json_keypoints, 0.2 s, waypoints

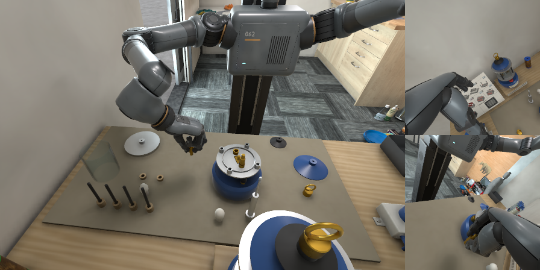R 539 -253 146, -1 3 -100, -39 92 3, 5, tips 16 36 124, 25 59 125, 6 57 125, -14 42 57. L 610 119 500, -1 0 -100, -100 0 1, 96, tips 17 13 122, 29 -106 123, 6 -107 125, -18 -107 121. Base. Camera 952 -176 562, -75 -7 -66, -8 100 -2
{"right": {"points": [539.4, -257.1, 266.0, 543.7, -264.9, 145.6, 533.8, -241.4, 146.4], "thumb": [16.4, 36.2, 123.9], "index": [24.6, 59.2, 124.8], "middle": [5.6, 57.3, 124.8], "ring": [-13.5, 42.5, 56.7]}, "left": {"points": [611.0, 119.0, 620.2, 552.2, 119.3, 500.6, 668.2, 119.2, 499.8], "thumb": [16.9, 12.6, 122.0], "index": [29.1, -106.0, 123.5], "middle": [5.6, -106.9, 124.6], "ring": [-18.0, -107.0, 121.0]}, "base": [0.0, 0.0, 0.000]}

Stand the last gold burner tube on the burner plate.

{"right": {"points": [534.9, -209.6, 285.9, 538.7, -214.6, 165.6, 528.7, -197.3, 166.3], "thumb": [18.6, 50.3, 119.3], "index": [23.6, 50.4, 121.9], "middle": [5.6, 50.7, 121.9], "ring": [-13.3, 41.7, 57.2]}, "left": {"points": [611.1, 119.4, 620.1, 552.3, 119.7, 500.5, 668.3, 119.6, 499.7]}}
